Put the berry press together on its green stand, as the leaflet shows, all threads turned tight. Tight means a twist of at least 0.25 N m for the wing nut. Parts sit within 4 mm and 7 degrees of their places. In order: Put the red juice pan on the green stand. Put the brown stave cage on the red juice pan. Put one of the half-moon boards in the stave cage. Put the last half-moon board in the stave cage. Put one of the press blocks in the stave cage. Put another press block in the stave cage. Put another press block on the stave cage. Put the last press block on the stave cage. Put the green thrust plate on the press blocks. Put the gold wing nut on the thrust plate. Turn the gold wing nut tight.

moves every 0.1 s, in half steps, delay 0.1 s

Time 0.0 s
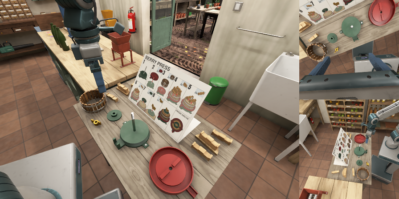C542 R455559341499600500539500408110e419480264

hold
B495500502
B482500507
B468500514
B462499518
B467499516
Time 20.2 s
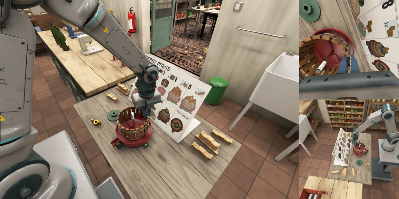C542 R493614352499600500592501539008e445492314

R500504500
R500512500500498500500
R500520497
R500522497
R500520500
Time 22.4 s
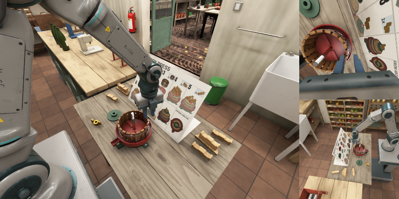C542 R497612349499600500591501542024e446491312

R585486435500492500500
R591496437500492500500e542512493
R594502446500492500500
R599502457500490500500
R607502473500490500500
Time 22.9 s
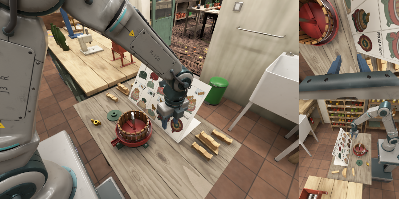C542 R520609333499600500587501549044e456493308

R610502486498492499500
R610504504500492497500
R608506517501490498500
R604516522501492498500
R596530521501492498500
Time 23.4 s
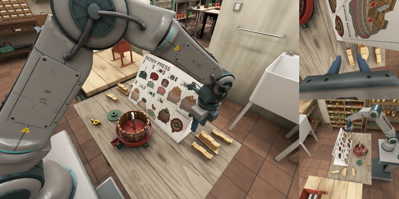C542 R546610332499600500583501555044e474505311

R567540515
R538542509500496500500
R514534505e515528513
R503526502
R500514503
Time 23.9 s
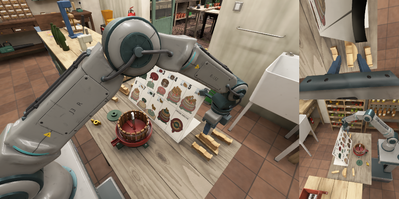C542 R561619335499600500580501559044e487519314

R500504500
hold
R500500500
R500504500
R501518498
R500534497
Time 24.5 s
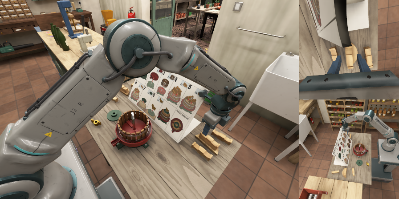C542 R561621336499600500580500559044e487520314

R501544498
R500542500
R500534500
R500522500
R500510500
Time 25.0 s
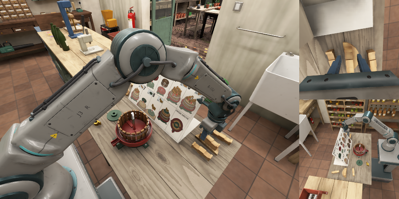C542 R562631335499600500580501559044e490525315

hold
hold
R500500500501498498460
R500500500501498498460
R500500500500500500464
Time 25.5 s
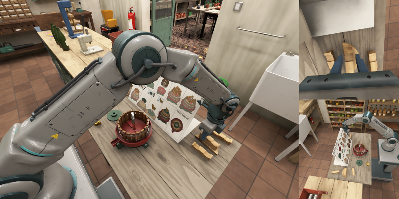C542 R562633335500600500580500560036e491525315

R500500500
hold
hold
R500478500
R498452499
R495424497
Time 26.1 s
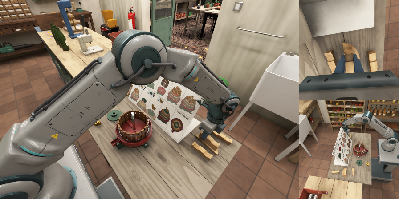C542 R562631335500600500580500560021e490525315

R487408494
R473404486500498500500
R453410479e442430481
R428430474500498500500
R410450476499496502500
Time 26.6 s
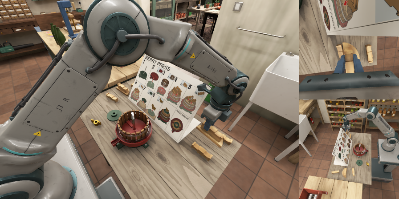C542 R556609332500600501580499560021e480510311

R400466489
R395474507500498500500
R394480526500498500500
R394482533499496502500
R398486538499496502500
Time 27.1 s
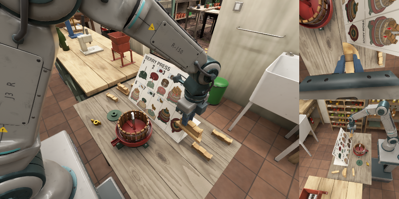C542 R530599332501600501578499562021e460494305

R400486542
R400486542500498500500
R401488543
R400492545500496500500
R400498545
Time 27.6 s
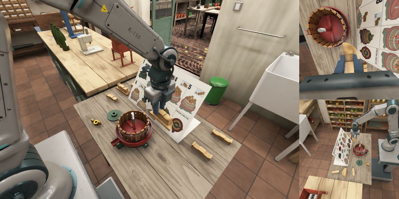C542 R503596343501600500577499564021e444487301

R405510541502498501500
R419522536502498501500
R446530525
R471532514
R489526505
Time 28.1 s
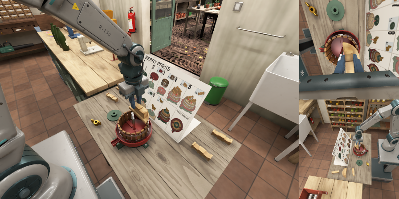C542 R481600353501600500575499566021e436485301

R497518500
R500510500500498500500
hold
hold
hold
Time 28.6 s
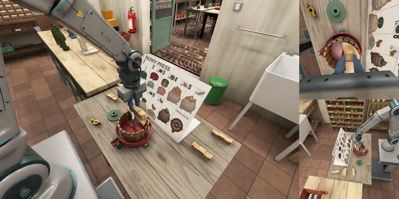C542 R479604353500600500575500567021e438486303

R501502498
R500510497e498502510
R500522497e502506518
R498534499e511510522
R500548500e518516530
R502556501
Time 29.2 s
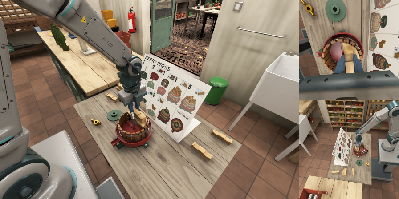C542 R479610353500600500575500567021e438487306

R500552500
R500542500
R501530498
R500522500
hold
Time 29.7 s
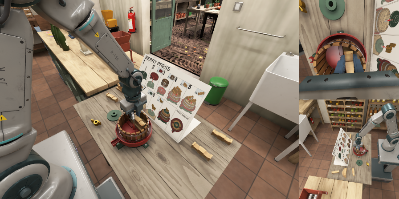C542 R479621353500600500575500567021e443491314

R500502500
hold
hold
R500500500500500500510
R500500500500500500506
hold
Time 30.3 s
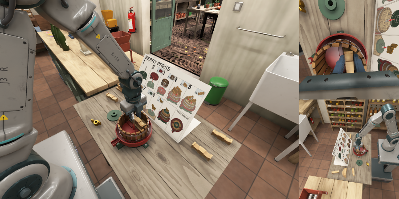C542 R479622353500600500575500566031e444492315

hold
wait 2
R500478500
R499454502
R494442513
R487442530
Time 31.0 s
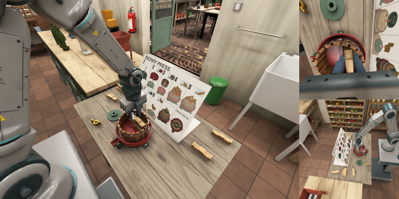C542 R479617353500600500575499566027e442490312

R477450557499498502500
R468458580499496502517
R462474596
R459486601500498500500
R459496603500498500500
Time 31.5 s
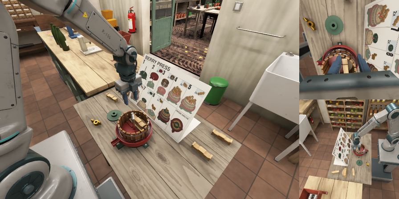C542 R473605369500600500573500568044e437489313

R459500603500496500500e486530561
R458502602
R458500602500496500500
R460500602
R459502603502496501500
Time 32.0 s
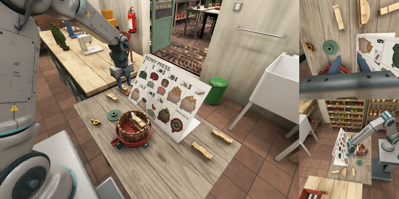C542 R462605397500600499572501570044e434498329

R458506602
R462510600501498498500
R461524597501496498500
R464540590
R473554567502498501500
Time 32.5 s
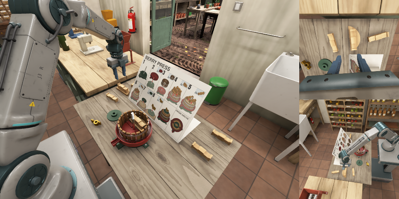C542 R451608424500600499569501572044e432513346

R486558541
R495550518
R498536506e494520513
R500518500
hold
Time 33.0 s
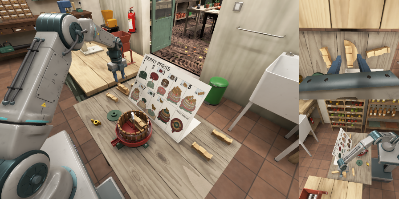C542 R447621434500600499569501573044e431525356

R501500498
hold
hold
hold
R501516498
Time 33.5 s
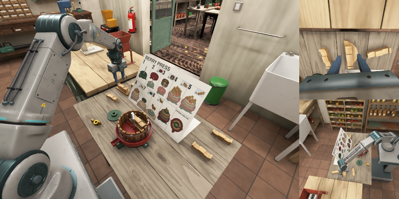C542 R447621434500600500569500573044e431526356

R500534500
R500546500
R500544500500498500500
R501534498
R501522498
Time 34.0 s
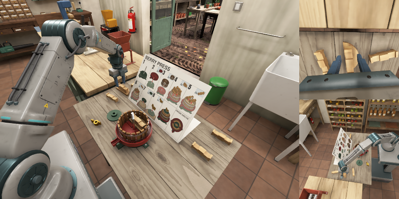C542 R447630434500600499568501573044e431529358

R500510500
hold
hold
R500500500500500500460
R501500498500500500460
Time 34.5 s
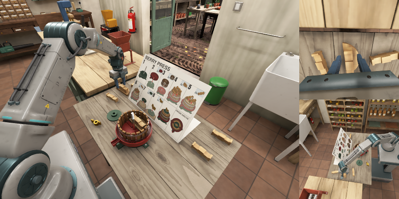C542 R447633434500600500568500573042e432531359

R501500498500500500473
hold
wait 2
R501480498500504500500
R501460496500510500500
R502448487500518500500
